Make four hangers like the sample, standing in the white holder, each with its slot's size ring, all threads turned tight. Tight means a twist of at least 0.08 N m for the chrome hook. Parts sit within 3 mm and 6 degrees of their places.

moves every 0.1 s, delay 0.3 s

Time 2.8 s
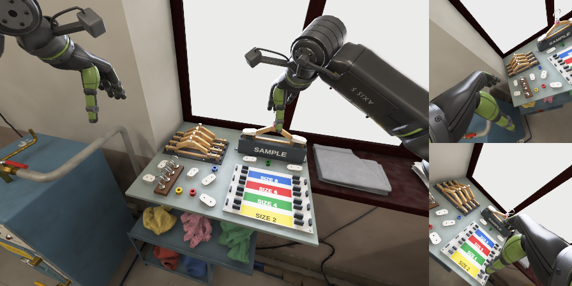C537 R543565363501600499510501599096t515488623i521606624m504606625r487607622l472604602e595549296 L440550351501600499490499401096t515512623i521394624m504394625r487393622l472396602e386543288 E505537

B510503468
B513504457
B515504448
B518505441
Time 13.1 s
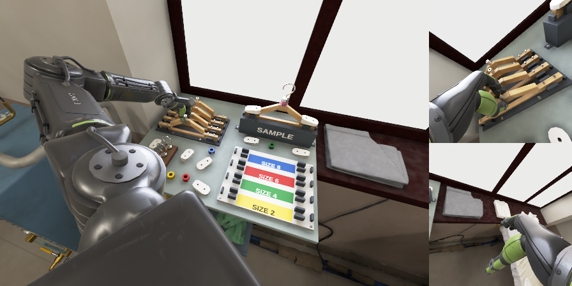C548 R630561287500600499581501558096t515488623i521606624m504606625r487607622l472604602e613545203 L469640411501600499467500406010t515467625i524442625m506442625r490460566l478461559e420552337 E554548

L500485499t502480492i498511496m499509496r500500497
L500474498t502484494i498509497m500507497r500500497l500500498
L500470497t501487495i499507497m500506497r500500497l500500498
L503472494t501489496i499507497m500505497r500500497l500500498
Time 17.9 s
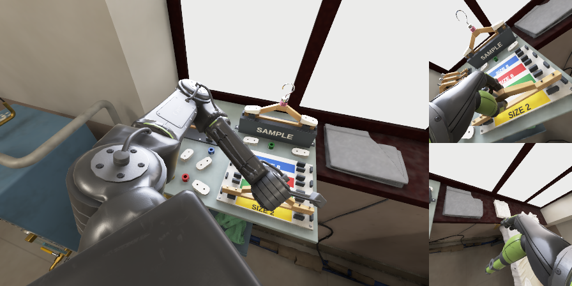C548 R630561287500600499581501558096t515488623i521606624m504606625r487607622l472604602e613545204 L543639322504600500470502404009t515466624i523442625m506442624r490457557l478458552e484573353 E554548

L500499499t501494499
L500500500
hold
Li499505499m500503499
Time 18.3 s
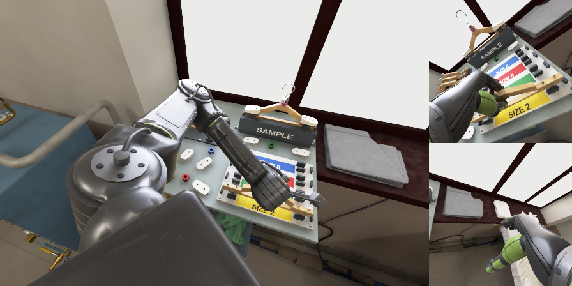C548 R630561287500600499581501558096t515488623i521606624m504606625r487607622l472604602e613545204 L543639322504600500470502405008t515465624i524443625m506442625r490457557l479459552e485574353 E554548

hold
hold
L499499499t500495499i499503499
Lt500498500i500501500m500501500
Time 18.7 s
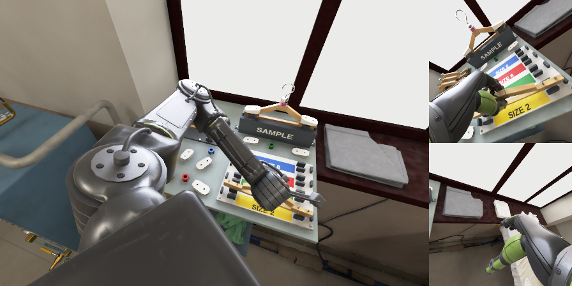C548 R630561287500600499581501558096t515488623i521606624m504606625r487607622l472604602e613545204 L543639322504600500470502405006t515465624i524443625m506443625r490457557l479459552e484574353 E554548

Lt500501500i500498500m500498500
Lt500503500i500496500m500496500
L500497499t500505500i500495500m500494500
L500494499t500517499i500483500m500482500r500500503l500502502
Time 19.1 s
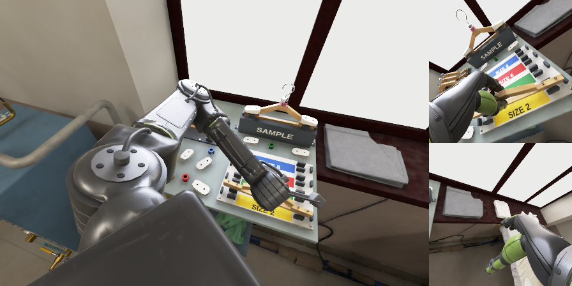C548 R630561287500600499581501558096t515488623i521606624m504606625r487607622l472604602e613545204 L543639322504600500470502405008t515465625i524443626m506443625r490457557l479459552e484574353 E554548

L500484499t500522499i500480500m500477500r500500504l500502505
L498475500t500515500i500485500m500485500r500502506
L496475502500498500500t500506500r500501503
L491481505500495500500r500500502l501500502
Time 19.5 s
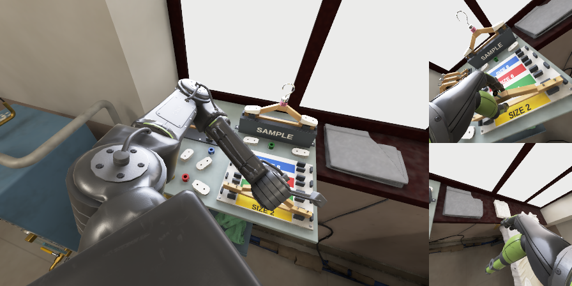C548 R630561287500600499581501558096t515488623i521606624m504606625r487607622l472604602e613545204 L543636322504600500470502405040t515481624i524427626m506425625r490457560l478461554e484572353 E554548

L478490516500487500500t500499500m500501500r500500502e481491504
L464499527500478501500l500500502e469493504
L454506533499473501500l500500502e458495502
L449510537499470501500r500501501e455496498
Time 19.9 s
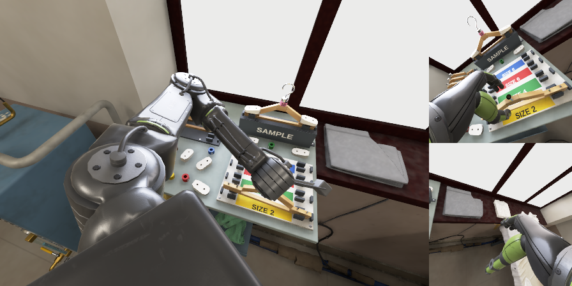C548 R630561287500600499581501558096t515488623i521606624m504606625r487607622l472604602e613545204 L538628326504600501480502402052t515487624i524421626m506420625r490458564l479461558e479568355 E554548

L449512538500469501500r500501501e454494497
L449513537500469501500r500501501e457493494
L449515537499470501500e459490492
L450515537500470501500
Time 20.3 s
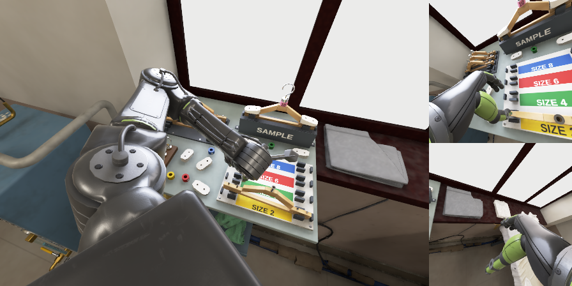C548 R630561287500600499581501558096t515488623i521606624m504606625r487607622l472604602e613545204 L518632342503600501524501403051t515486624i524421626m506420625r490460565l479461559e460566355 E554548

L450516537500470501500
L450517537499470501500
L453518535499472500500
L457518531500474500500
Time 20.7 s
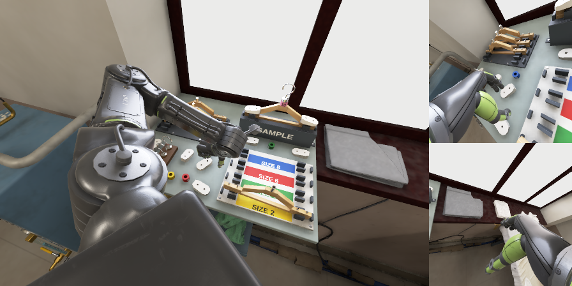C548 R630561287500600499581501558096t515488623i521606624m504606625r487607622l472604602e613545204 L495640359501600501565500424051t515486624i524421626m506420625r490460566l479461560e443562351 E554548

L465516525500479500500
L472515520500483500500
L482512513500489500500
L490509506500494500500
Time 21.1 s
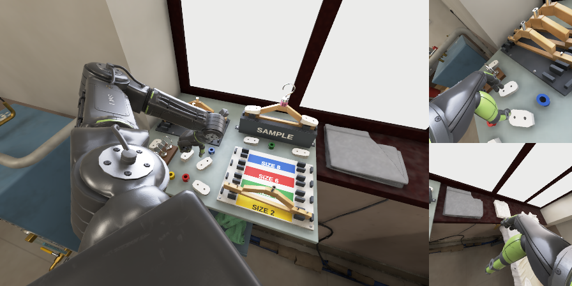C548 R630561287500600499581501558096t515488623i521606624m504606625r487607622l472604602e613545204 L477648373501600500589499455051t515486624i524421626m506420625r490460566l479461560e437560348 E554548

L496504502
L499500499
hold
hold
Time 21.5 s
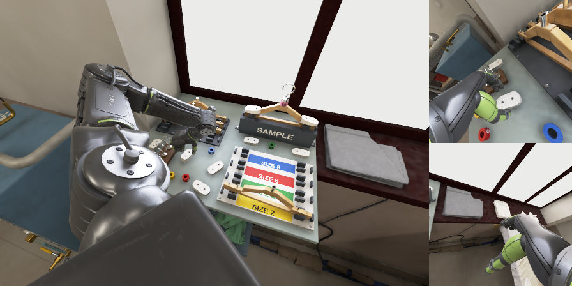C548 R630561287500600499581501558096t515488623i521606624m504606625r487607622l472604602e613545203 L471653378501600499594499466051t515486624i524421626m506420625r490460566l479461560e437561348 E554548

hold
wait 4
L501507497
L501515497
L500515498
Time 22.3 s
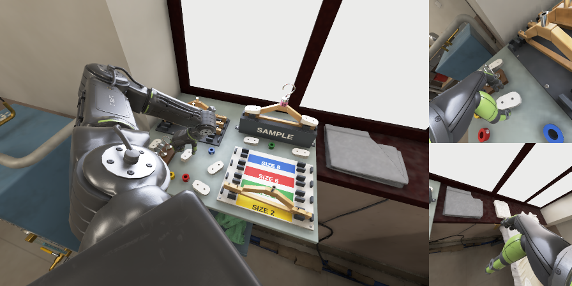C548 R630561287500600499581501558096t515488623i521606624m504606625r487607622l472604602e613545204 L471653378501600500594499465051t515486624i524421626m506420625r490460566l479461560e437561348 E554548

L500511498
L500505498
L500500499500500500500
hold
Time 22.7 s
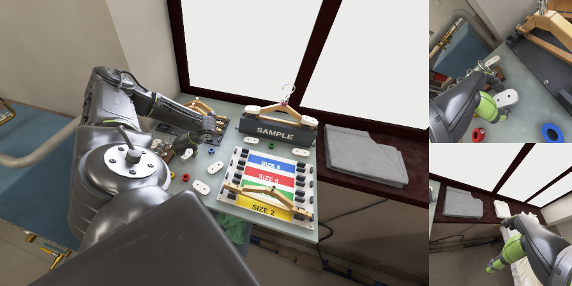C548 R630561287500600499581501558096t515488623i521606624m504606625r487607622l472604602e613545203 L472659377501600499594499465051t515486624i524421626m506420625r490460566l479461560e440563349 E554548

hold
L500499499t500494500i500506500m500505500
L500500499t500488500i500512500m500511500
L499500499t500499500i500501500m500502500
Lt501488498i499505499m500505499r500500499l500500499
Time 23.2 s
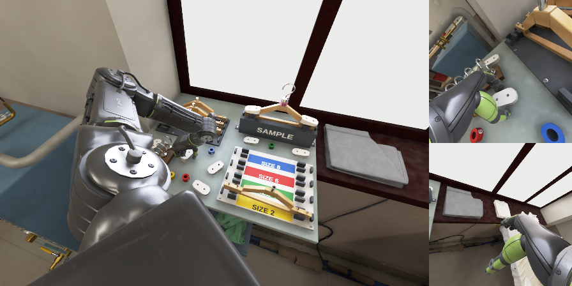C548 R630561287500600499581501558096t515488623i521606624m504606625r487607622l472604602e613545204 L472660377501600499594499465049t515485624i524422626m506421625r490460566l479461560e440564349 E554548

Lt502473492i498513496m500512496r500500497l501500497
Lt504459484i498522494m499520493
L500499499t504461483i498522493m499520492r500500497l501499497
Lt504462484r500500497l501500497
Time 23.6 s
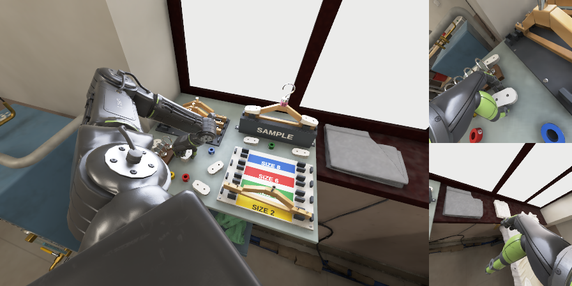C548 R630561287500600499581501558096t515488623i521606624m504606625r487607622l472604602e613545204 L472660377501600499594499465031t515475624i523429625m506428625r490460565l479461558e440564349 E554548

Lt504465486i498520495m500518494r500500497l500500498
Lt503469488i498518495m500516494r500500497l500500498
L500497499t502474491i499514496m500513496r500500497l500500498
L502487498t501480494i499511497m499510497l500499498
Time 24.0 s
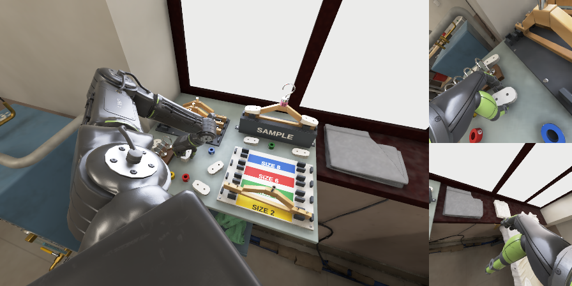C548 R630561287500600499581501558096t515488623i521606624m504606625r487607622l472604602e613545204 L472660377501600499594499465030t515474624i523430625m506429624r491460561l479461555e440564349 E554548

L506475496500502500500t501484496i499509498m499508498r499499498l500499498
L520467490500508500500t501486496i499508498m500507498
L535465484500514500500t501488497i500507499m500506498l500499499
L545468480500517500500t500489498i500506499m500505499r500498499e515499507
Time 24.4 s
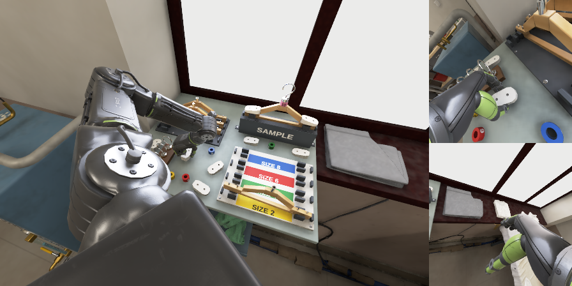C548 R630561287500600499581501558096t515488623i521606624m504606625r487607622l472604602e613545203 L473655376501600499593499464031t515475624i523430625m506429625r490460558l479460552e438562348 E554548

L551474476500519500500t500490498l500499499
L554478474500521500500t500490498i499505499
L553481472500522500500m500504499r500499499
L553483470500522500500t501491498
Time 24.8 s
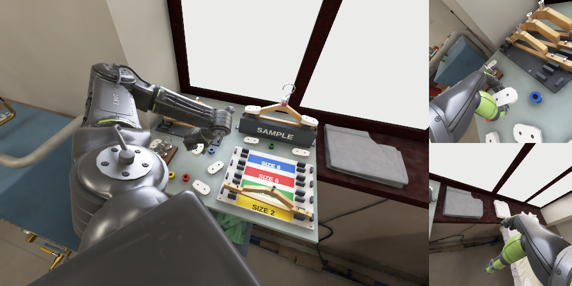C548 R630561287500600499581501558096t515488623i521606624m504606625r487607622l472604602e613545204 L492642368501600499582499442032t515476624i524430625m506429625r490458556l478459551e444561351 E554548

L553485468500522500500i500504499e544508508
L553487467500522500500e545505507
L552489466500522499500e547506503
L552491464500522499500e549506500
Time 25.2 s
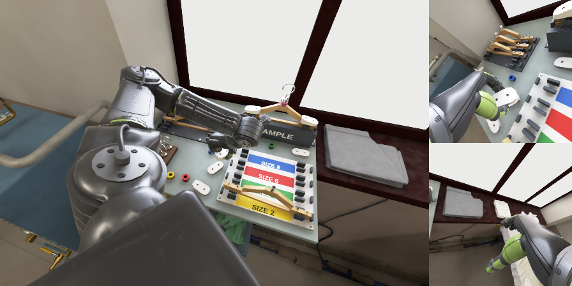C548 R630561287500600499581501558096t515488623i521606624m504606625r487607622l472604602e613545204 L515634355500600499558499418032t515476624i523430625m506429625r490457556l478458551e460565355 E554548

L550492464500522500500t500492498e549505497
L550494462500522500500e551501494
L549496461500522500500e553493491
L548499459500522499500e551494487
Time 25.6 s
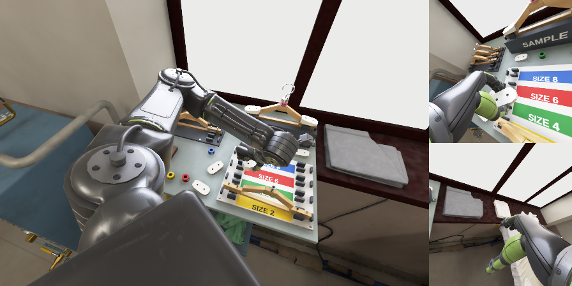C548 R630561287500600499581501558096t515488623i521606624m504606625r487607622l472604602e613545204 L538631340500600499527499404032t515476624i524429625m507429625r490457556l478458551e481568355 E554548

L546502459500522499500e547499483
L542507462499520500500
L535513466499517500500
L524520475500513499500
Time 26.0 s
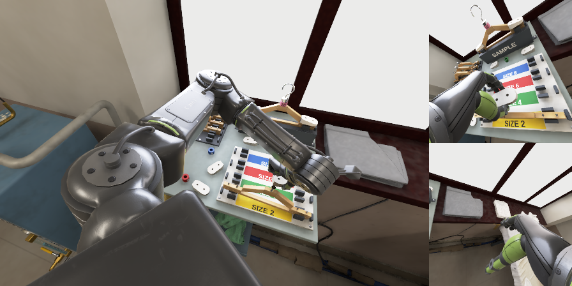C548 R630561287500600499581501558096t515488623i521606624m504606625r487607622l472604602e613545204 L559631323500600499493499400032t515476624i524430625m507429625r490457556l478458551e503566349 E554548

L513523486500508499500
L505520494
L500514499
L498507500
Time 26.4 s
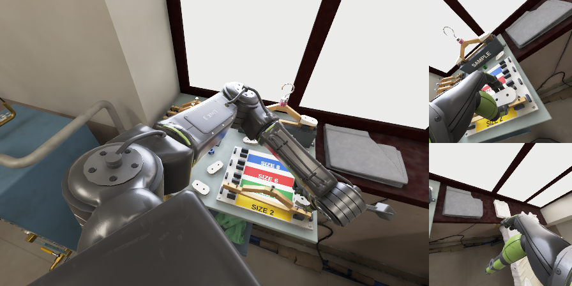C548 R630561287500600499581501558096t515488623i521606624m504606625r487607622l472604602e612545204 L570639312499600499473499404032t515476624i524430625m507429625r490457556l478458551e514571342 E554548

hold
hold
hold
hold
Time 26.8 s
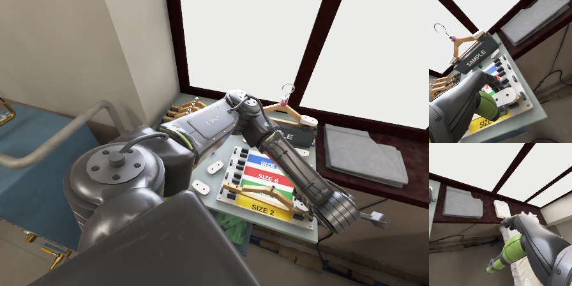C548 R630561287500600499581501558096t515488623i521606624m504606625r487607622l472604602e613545204 L571643311499600499473498404032t515476624i524430625m507429625r490457556l478458551e514574341 E554548

L499499500
L499499501
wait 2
Lt501492499
hold
L499501499501500500500e504498498
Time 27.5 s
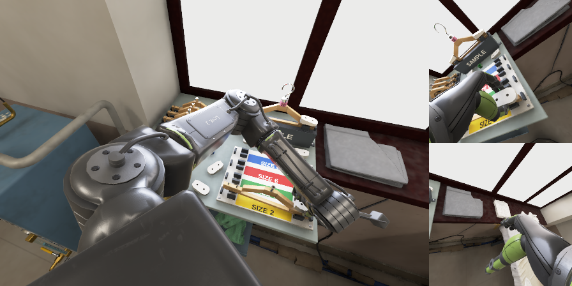C548 R630561287500600499581501558096t515488623i521606624m504606625r487607622l472604602e613545204 L571643311500600498473498404032t515476624i524430625m507429625r490457556l478458551e514574341 E554548

L499504499502499502500
L500506499502498502500i499503500
L500508500
L499508500t501493499
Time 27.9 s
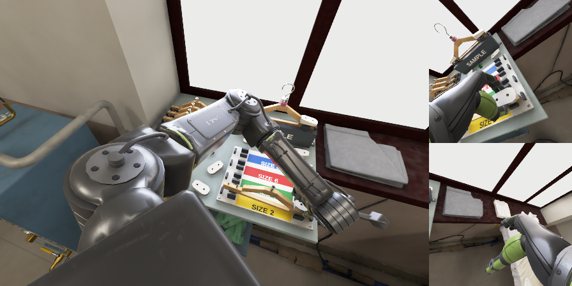C548 R630561287500600499581501558096t515488623i521606624m504606625r487607622l472604602e613545204 L571644311498600500474500404032t516476624i524430625m507429625r490457556l478458551e515573341 E554548

L498508499
L499507499
L499505500
L499502499
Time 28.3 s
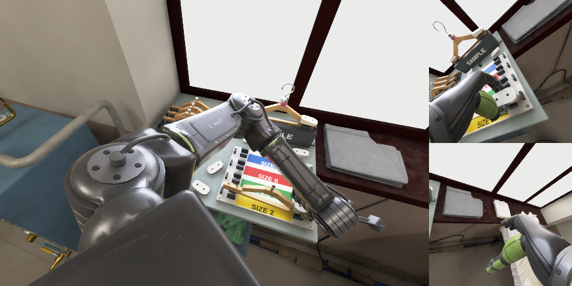C548 R630561287500600499581501558096t515488623i521606624m504606625r487607622l472604602e613545204 L571648312498600501475500403032t516476624i523429626m507429625r490457556l478458551e516575339 E554548

hold
hold
Lt500495499i500503499m500503499
L499500499t500498500i500501500m500501500
L499499499t500501500i500499500m500499500
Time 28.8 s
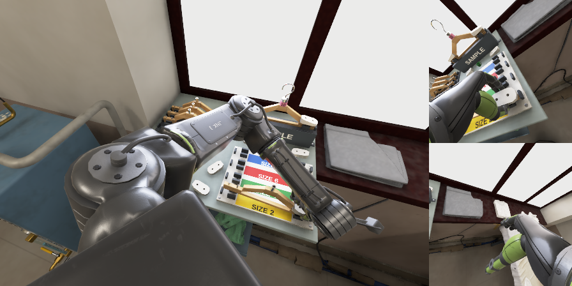C548 R630561287500600499581501558096t515488623i521606624m504606625r487607622l472604602e613545204 L571649312498600501475500403032t516476624i523429626m506429625r490457556l478458551e516576339 E554548

L499497500t500503500i500496500m500497500
L498485500t500504500i500496500m500496500
L496472502
L488464512m500499500r500501502l500501501e486477516
L477462525r500502506l501502505e472472524
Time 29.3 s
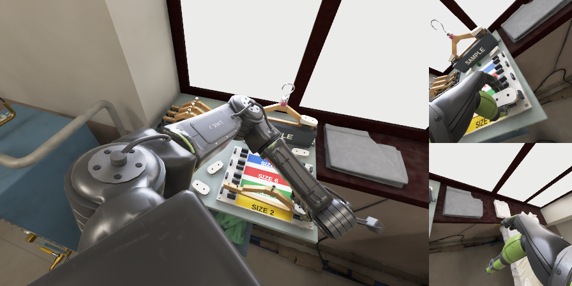C548 R630561287500600499581501558096t515488623i521606624m504606625r487607622l472604602e612545204 L571647312498600501475500403039t515479624i523426626m507426625r490457556l478458551e515575340 E554548

L466466536500501500500r500501504l500501504e456473528
L459473543r500501507l501501506e442478528
L456480547500501500500e434481523
L456485547500501500500r500501504l501501504e431482516
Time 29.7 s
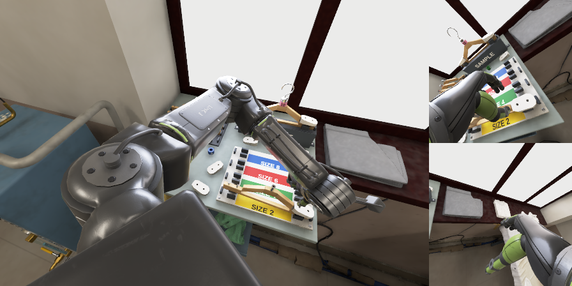C548 R630561287500600499581501558096t515488623i521606624m504606625r487607622l472604602e612545204 L562632322498600501474500403041t515481624i523425626m507425625r490459560l478460554e503565349 E554548

L456488547500501500500r500500502l500500502
L455490548
L454492548500501500500
L454493548
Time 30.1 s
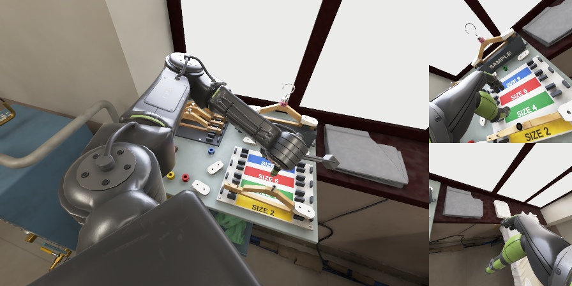C548 R630561287500600499581501558096t515488623i521606624m504606625r487607622l472604602e613545204 L543624342498600500472500404041t515481624i523425626m507425625r490460565l479461559e473557357 E554548

L455494548
L455496548500501500500
L455498548
L455498548
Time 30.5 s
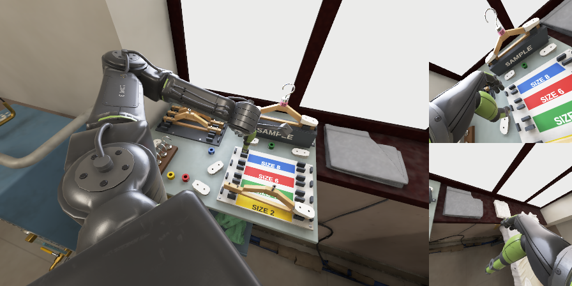C548 R630561287500600499581501558096t515488623i521606624m504606625r487607622l472604602e613545204 L524622364499600500471500404041t515481624i523425626m507425625r490460566l479461560e443555351 E554548

L455499548500501499500
L455500548
Re500500502 L455500547501501500500e484502487
L455502546501501500500e490503492
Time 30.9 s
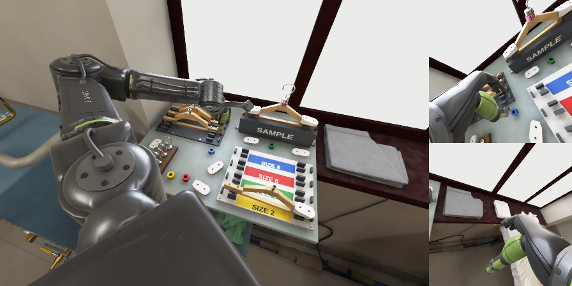C548 R630561287500600499581501558096t515488623i521606624m504606625r487607622l472604602e613545204 L505622386500600499470499405041t515481624i523425626m507425625r490460566l479461560e425554341 E554548

L457503545e497501497
L460504542500501500500e502500501
L468505535
L475505527501501500500
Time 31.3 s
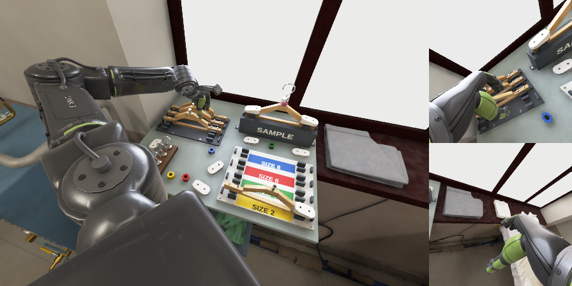C548 R630561287500600499581501558096t515488623i521606624m504606625r487607622l472604602e613545204 L486623408500600499469499405041t515481624i523425626m507425625r490460566l479461560e420554337 E554548

L482506517
L490505509
L495503503
hold
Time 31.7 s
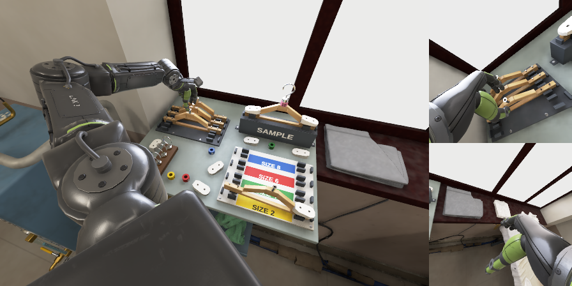C548 R630561287500600499581501558096t515488623i521606624m504606625r487607622l472604602e613545203 L474626421501600499467499405041t515481624i523425626m507425625r490460566l479461560e423554339 E554548

hold
hold
L500498499
L500500499t500495500i500506500m500504500
L500507498
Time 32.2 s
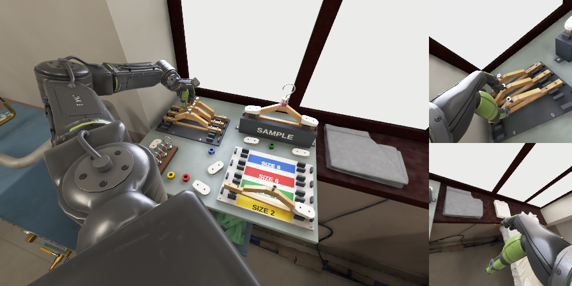C548 R630561287500600499581501558096t515488623i521606624m504606625r487607622l472604602e613545203 L473627422501600499467500405041t515481624i523425626m507425625r490460566l479461560e423554340 E554548

L501515498t500495500i500506500m500504501
L501520498t499496500i500506500m500504501
L501521498t499496500i500506500m500505500
L500517498t500496500i500506500m500506500
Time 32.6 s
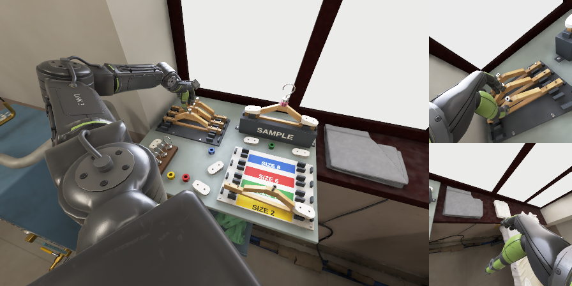C548 R630561287500600499581501558096t515488623i521606624m504606625r487607622l472604602e613545203 L473631422501600499468500405032t516476624i523431626m507429625r490460566l479461560e425554341 E554548

L500511498t500495500i500506500m500506500
L499505498t500495500i500506500m500506500
Lt500495500i500506500m500506500
Lt500495500m500506500
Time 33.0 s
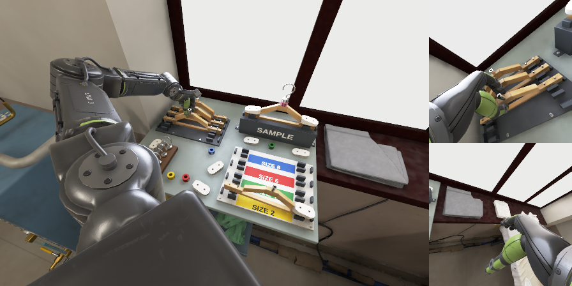C548 R630561287500600499581501558096t515488623i521606624m504606625r487607622l472604602e613545203 L473639422501600499468500405020t515471625i523438626m507436626r490460566l479461560e427555343 E554548

Lt500499499i500502499m500501499
Lt501486496i499508497m499505497r500500499l500500499
Lt503475490i498513494m499510494r500500497l501500497
Lt503472488i497515494m499512494
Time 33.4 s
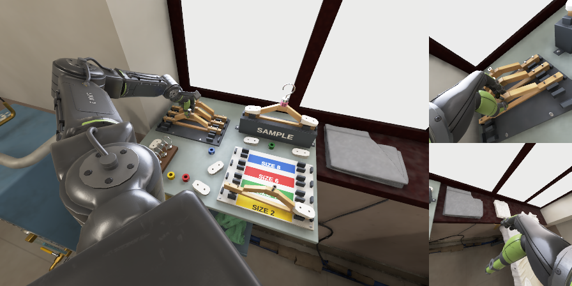C548 R630561287500600499581501558096t515488623i521606624m504606625r487607622l472604602e613545203 L473640422501600499468500405012t515468625i524442626m506441625r490460566l479461560e428555343 E554548

Li497516494r500500497l501499497
Lt503474489r500500497
Lt503475490r500500497l500500498
Lt502476490i496515494m500511495r500500497l500500498
Lt502478492i496514495m500510496r500500497l500500498
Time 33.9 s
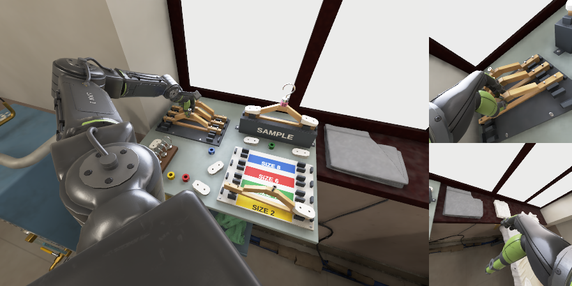C548 R630561287500600499581501558096t515488623i521606624m504606625r487607622l472604602e613545203 L473640422501600499468500405008t515466624i525443626m506442624r490460562l479460556e428555343 E554548

L501498498t502479492i496513495m499509496l500499498
L502498497t502481493i497512495m499508496r500499498l500499498
Lt502482494i498511496m499507497l500499498
Lt502483494r499499498
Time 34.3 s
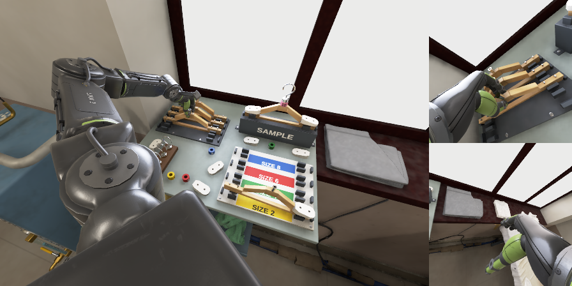C548 R630561287500600499581501558096t515488623i521606624m504606625r487607622l472604602e613545203 L473640422501600500468500405009t515466624i524443626m507443625r491460559l479460553e428555343 E554548

Lm500506497r499499499l500499499
Lt502483494
L501490498t502486496i497509497m500505498r500498499
L501477498t501487496
L500469497t501488497m499504499
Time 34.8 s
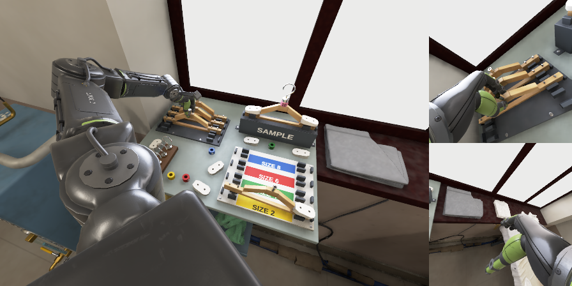C548 R631561287500600499581501558096t515488623i521606624m504606625r487607622l472604602e614546203 L473640422501600500468500405009t515467624i525443626m506442625r490458556l478458551e428555343 E554548

L501471495t501489497i499508497
L510476487i499507497m500504498
L523483474
L534488461499500499500t502489497
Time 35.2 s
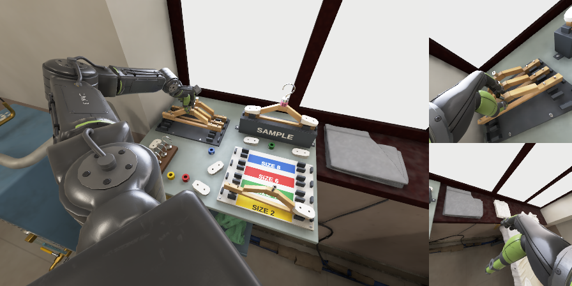C548 R630561287500600499581501558096t515488623i521606624m504606625r487607622l472604602e613546203 L474631421501600500468500405010t515467624i523443626m506442625r490457556l478458551e423554340 E554548

L541491453t502490497m500503499e497502497
L544493450499500499500e502503501
L546495449e508501506
L547496448499500498500e514500511
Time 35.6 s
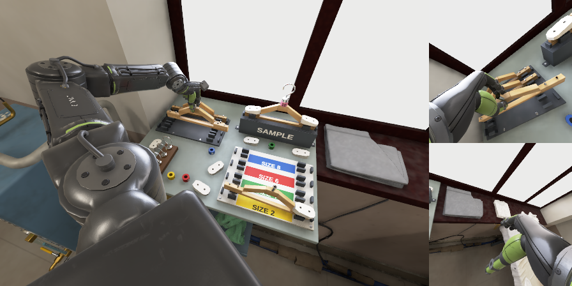C548 R631561287500600499581501558096t515488623i521606624m504606625r487607622l472604602e613546203 L485624408501600499468499405010t515467624i523443626m507442625r490457556l478458551e420554337 E554548

L545498449
L545499449499500499500
L545499449499500499500
Re499500501 L546500448499500499500e542500524
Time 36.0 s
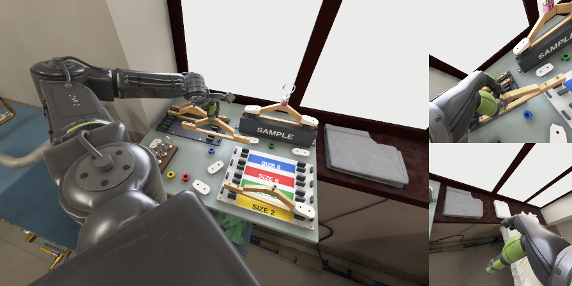C548 R630560287500600499581501558096t515488623i521606624m504606625r487607622l472604602e613545204 L505623386503600498468499405010t515467624i523443626m507442625r490457556l478458551e426554341 E554548

L546501448498500499500i499506498e551499524
L545501450499500499500e556500522
L543505451499500499500e562505517
L538505456499500499500e557506512
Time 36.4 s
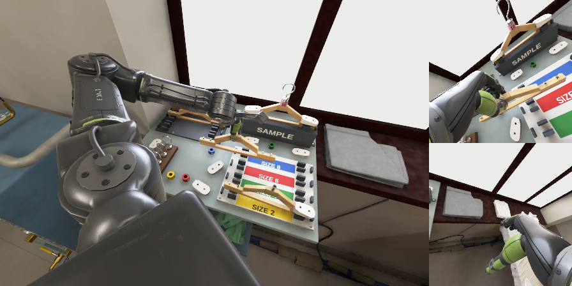C548 R630561287500600499581501558096t515488623i521606624m504606625r487607622l472604602e613545204 L525623364504600497468499405010t515467624i523443626m507442625r490457556l478458551e444554351 E554548

L530505464499500499500e548506506
L521506474499500499500
L514507483
L507505491
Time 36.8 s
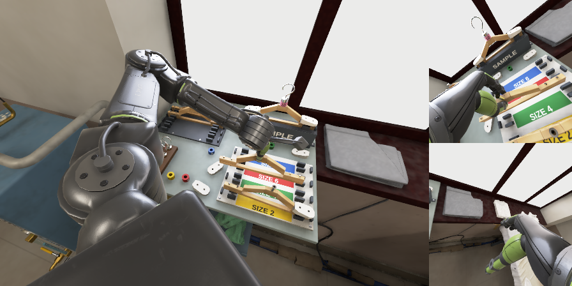C548 R630561287500600499581501558096t515488623i521606624m504606625r487607622l472604602e613545204 L542626344505600496467498405010t515467624i524443626m507442625r490457556l478458551e468557356 E554548

hold
L500499499
hold
hold
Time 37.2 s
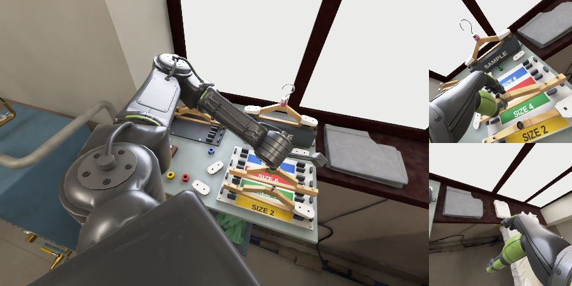C548 R630561287500600499581501558096t515488623i521606624m504606625r487607622l472604602e613545204 L547629337506600495468497405010t515467624i524443626m507442625r490457556l478458551e474559356 E554548

hold
hold
L499499500
hold
hold
